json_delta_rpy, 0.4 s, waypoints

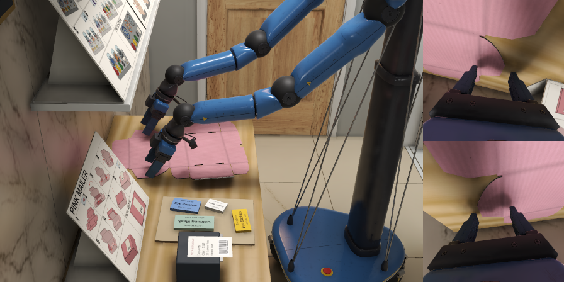R 758 -110 33, 51 6 -86, -3 100 5, 70. L 758 145 34, 52 -7 -85, 3 100 -6, 70. Base. Camera 795 1629 1061, -13 -83 -53, -99 15 1

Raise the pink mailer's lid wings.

{"right": {"position": {"x": 7.3, "y": -5.2, "z": 0.0}, "rotation": {"roll": 0.2, "pitch": -3.9, "yaw": -1.0}}, "left": {"position": {"x": 11.6, "y": -3.8, "z": -2.0}, "rotation": {"roll": 0.1, "pitch": -3.2, "yaw": -1.0}}, "base": {"forward": 0.1, "left": 0.2, "turn_left": 0.0}}
